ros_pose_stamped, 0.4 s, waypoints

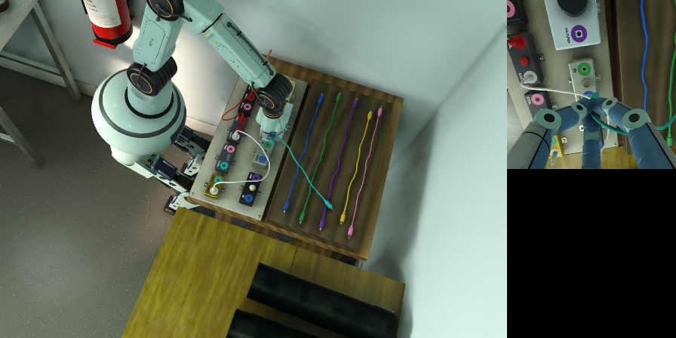R 378 -55 956, 5 9 -99, 78 -62 -1, 0, tips 0 -7 149, 7 5 149, -8 4 149. Base. Camera 456 -778 2196, -7 43 -90, 95 31 8
pose: {position: {x: 0.3784, y: -0.0552, z: 0.9557}, orientation: {x: -0.900, y: -0.433, z: -0.043, w: 0.028}}
gripper: {position: 0.0001}
thumb: {thumb_x: 0.0000, thumb_y: -0.0068, thumb_z: 0.1488}
index: {index_x: 0.0073, index_y: 0.0046, index_z: 0.1491}
middle: {middle_x: -0.0077, middle_y: 0.0042, middle_z: 0.1487}
base: {forward: 0.0000, left: 0.0000, turn_left: 0.000}

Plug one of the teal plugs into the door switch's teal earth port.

pose: {position: {x: 0.2887, y: -0.1148, z: 0.9398}, orientation: {x: -0.869, y: -0.493, z: -0.008, w: -0.042}}
gripper: {position: 0.0032}
thumb: {thumb_x: 0.0000, thumb_y: 0.0078, thumb_z: 0.1409}
index: {index_x: -0.0103, index_y: -0.0054, index_z: 0.1382}
middle: {middle_x: 0.0082, middle_y: -0.0049, middle_z: 0.1388}
base: {forward: -0.0002, left: 0.0000, turn_left: 0.000}
